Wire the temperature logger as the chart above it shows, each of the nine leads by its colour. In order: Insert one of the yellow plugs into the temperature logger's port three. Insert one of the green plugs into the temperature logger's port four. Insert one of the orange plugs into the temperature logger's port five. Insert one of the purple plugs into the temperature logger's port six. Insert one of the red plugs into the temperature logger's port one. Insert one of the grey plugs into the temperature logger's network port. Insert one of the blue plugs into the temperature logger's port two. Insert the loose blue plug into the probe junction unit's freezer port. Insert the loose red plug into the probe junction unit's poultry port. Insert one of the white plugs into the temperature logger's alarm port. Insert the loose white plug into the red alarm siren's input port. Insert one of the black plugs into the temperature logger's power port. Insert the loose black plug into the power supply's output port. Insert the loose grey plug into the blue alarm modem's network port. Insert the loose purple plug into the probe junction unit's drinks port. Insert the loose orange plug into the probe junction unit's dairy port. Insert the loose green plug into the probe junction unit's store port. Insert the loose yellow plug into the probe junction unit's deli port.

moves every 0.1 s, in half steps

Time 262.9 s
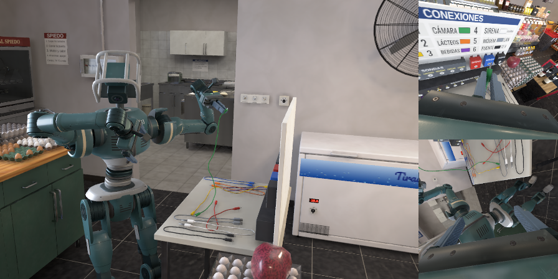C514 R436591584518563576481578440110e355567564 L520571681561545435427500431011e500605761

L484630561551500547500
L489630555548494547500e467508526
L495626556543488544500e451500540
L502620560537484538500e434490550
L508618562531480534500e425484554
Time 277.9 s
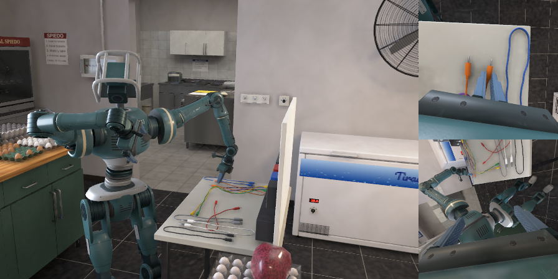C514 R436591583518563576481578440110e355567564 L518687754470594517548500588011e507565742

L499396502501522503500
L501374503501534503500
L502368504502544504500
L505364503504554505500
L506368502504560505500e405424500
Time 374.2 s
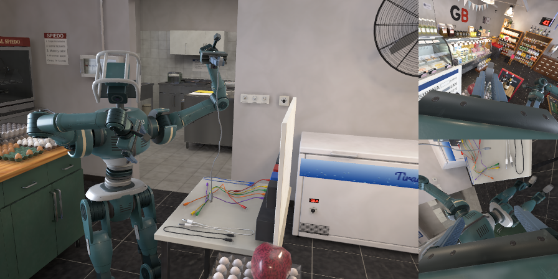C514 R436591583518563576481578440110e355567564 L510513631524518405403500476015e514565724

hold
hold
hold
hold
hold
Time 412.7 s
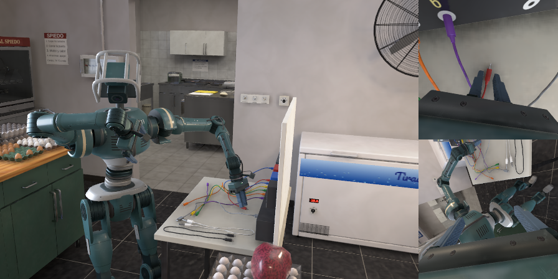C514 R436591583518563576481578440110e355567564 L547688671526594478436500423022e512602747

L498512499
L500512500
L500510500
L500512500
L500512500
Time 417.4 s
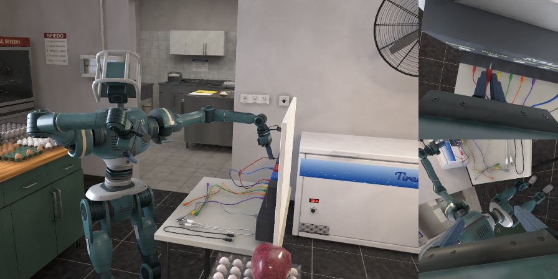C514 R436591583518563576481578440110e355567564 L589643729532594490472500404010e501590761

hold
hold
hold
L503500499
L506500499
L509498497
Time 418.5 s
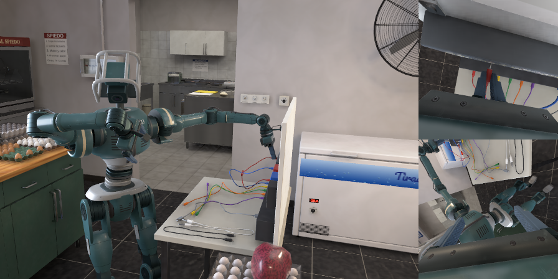C514 R436591583518563576481578440110e355567564 L592643728532594491472500404010e504592758

L512498496
L514498497
L518498495
L518500495499498494500
L520498494
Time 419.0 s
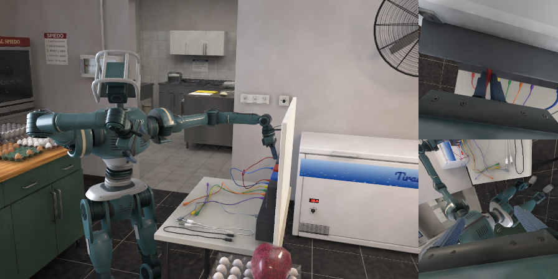C514 R435591583518563576481578440110e355567564 L594642727531595491472500404010e506593756

L523498494498500492500
L529498492497500491500
L531498492496500488500
L534498491
L523498494498500492500
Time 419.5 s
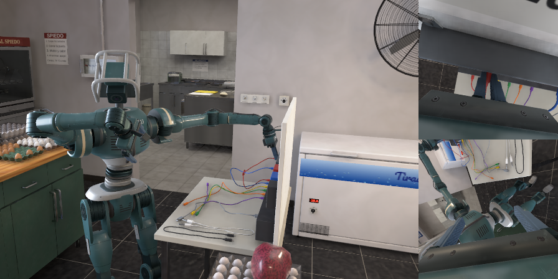C514 R435591584518563576481578440110e355567564 L596643727532594490472500404010e507594755

L517496496499500494500
L511496498498500496500
L507498497499498497500
L503498499499498497500
L501498498
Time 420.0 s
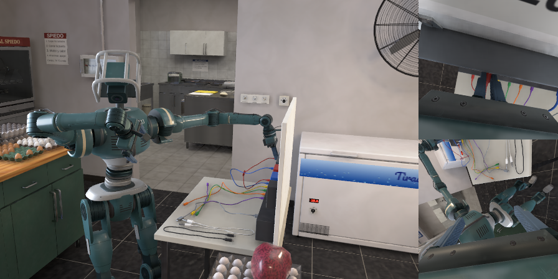C514 R436591583518563576481578440110e355567564 L596643727532594491473500404010e506594755

L501498498498500499500
hold
hold
L501498498501500498511
hold
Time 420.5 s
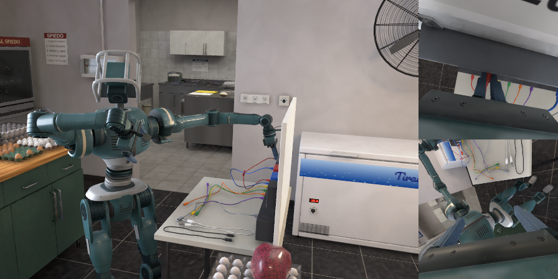C514 R436591583518563576481578440110e355567564 L596643727532594490473499404010e506593755

hold
hold
hold
hold
L485486505
L465472511499504502500
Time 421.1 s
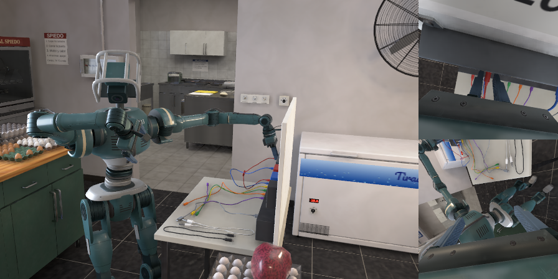C514 R436591583518563576481578440110e355567564 L595642727532594491473500404021e505593756

L429468521499518502500
L402474527500536500503e419472574
L382488524500548500500e401474577
L373500509497558501500
L375512484499566502500
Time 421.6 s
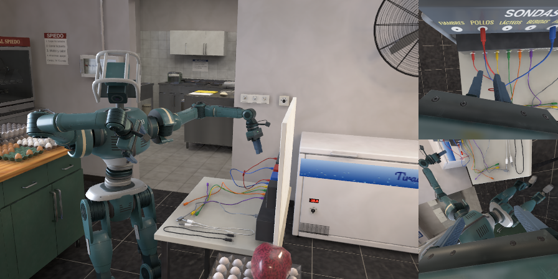C514 R436591583518563576481578440110e355567564 L569636732528594481443500418024e485586773

L384520459499570502500
L398526441499572502500
L407528433499572502500
L416528431499572502500
L417526433499572502500e506514499
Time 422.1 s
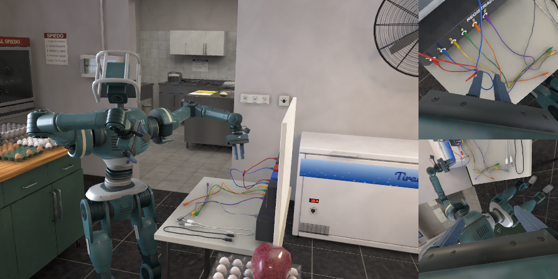C514 R436591583518563576481578440110e355567564 L542643718511594468405501469024e474586778

L421524435499572502500e511516498
L422524436499572502500e518512495
L424526437499572502500e529512488
L426524438499570502500
L429524437499570502500
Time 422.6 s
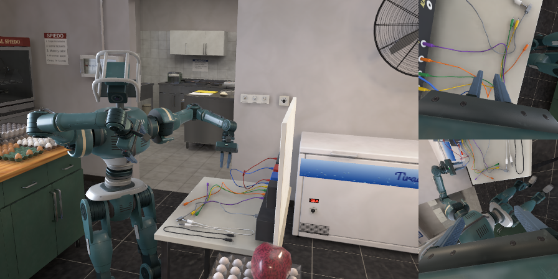C514 R436591583518563576481578440110e355567564 L522649701488594468406500534024e480589776

L430526436499570502500
L436526430500570500500
L440528423500570500500
L444528417499570502500
L449530413499568502500
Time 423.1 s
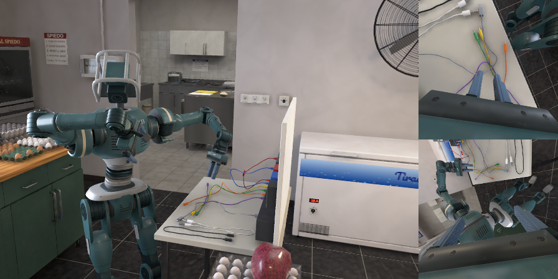C514 R436591583518563576481578440110e355567564 L506656683472594480441500581024e500593763

L456532405498570499500
L459534397498570499500
L458534395500566500500
L458534392500564500500e556534343
L458536392500560500500e537530343
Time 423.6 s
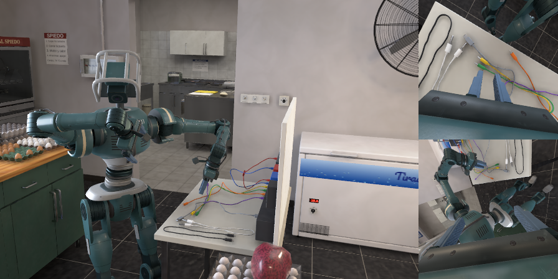C514 R436591583518563576481577440110e355567564 L492666654466594502506500600024e520603727

L458540392497556501500
L459556405497544501500
L465570421498534499500
L479566451500520500500
L491550477
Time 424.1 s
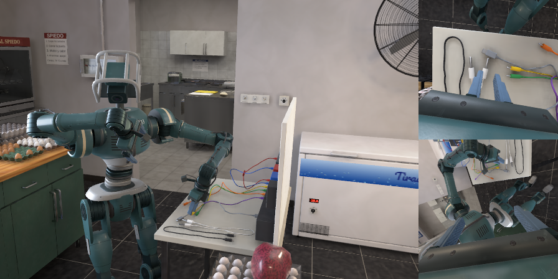C514 R436591583518563576481578440110e355567564 L483680632469594515543500590024e520613695

L499530494
L500512500
hold
L501500498
hold
L500500500
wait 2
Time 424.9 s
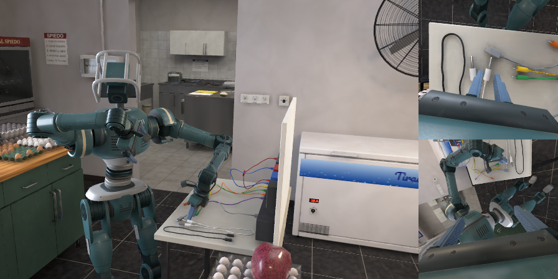C514 R436591583518563576481578440110e355567564 L482684631469594515543500590024e519615693

hold
L500506500500502500500
L501510498500504500500
L501512498500504500500
L500512500498504499500
L500512500498504499500
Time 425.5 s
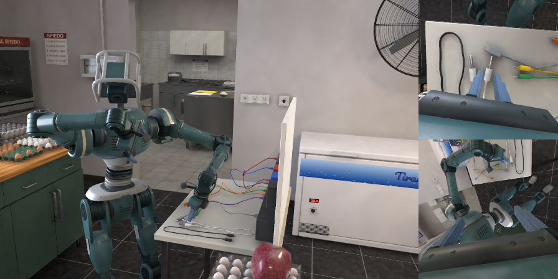C514 R436591583518563576481578440110e355567564 L483687630469594515545500589024e519616693

L500512500
L500512500
L500512500
L500512500
L500512500
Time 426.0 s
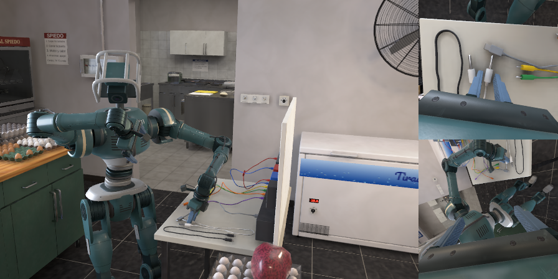C514 R436591583518563576481578440110e355567564 L483690630470594515546501589024e518617692

L500510500
L500510500
L500500500
hold
hold
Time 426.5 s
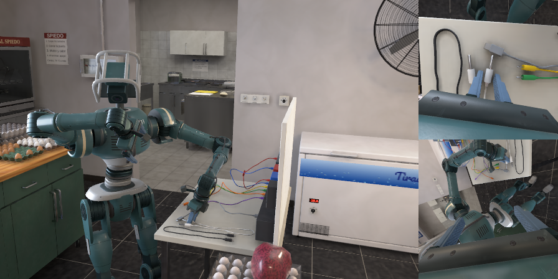C514 R436591583518563576481578440110e355567564 L483690630470594515546501589024e518618692

hold
hold
hold
L500500500500500500476
hold
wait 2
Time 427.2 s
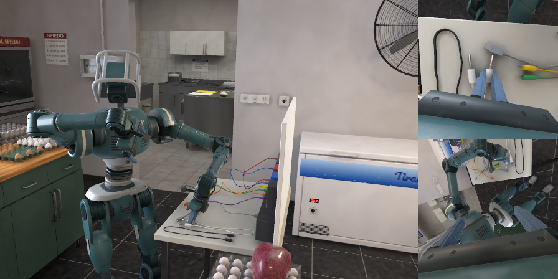C514 R436591583518563576481578440110e355567564 L483690630470594515546501589014e518618692

hold
hold
L502476501
L506450502501496498500
L523420508501478498500
L539404520502458501500
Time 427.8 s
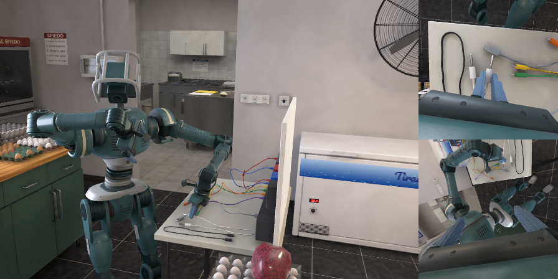C514 R436591583518563576481578440110e355567564 L485681631470594513540500591013e520614695

L553402532500440500500
L557414537500432500500
L559422538500428500500e502456594
L553432536500428500500
L547438535501426498500
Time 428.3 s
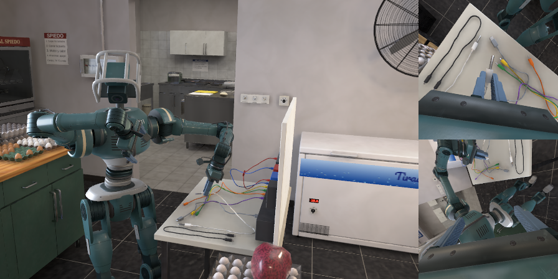C514 R436591583518563576481578440110e355567564 L500658641467594493480501598013e522602720

L540442533502428501500
L536442533500428500500
L533446531501428498500
L532454528501428498500
L533460526500428500500
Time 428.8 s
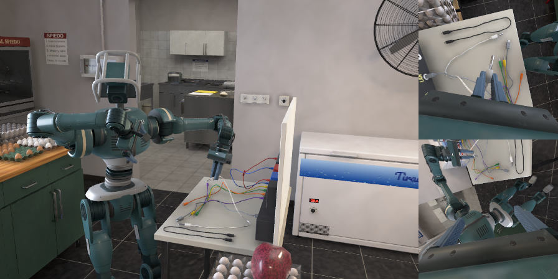C514 R436591583518563576481578440110e355567564 L509643649479594474423501564014e516597738

L537476524500426500500
L539494520500426500500
L537514517503428499500
L534530514501428498500
L528544511501426498500
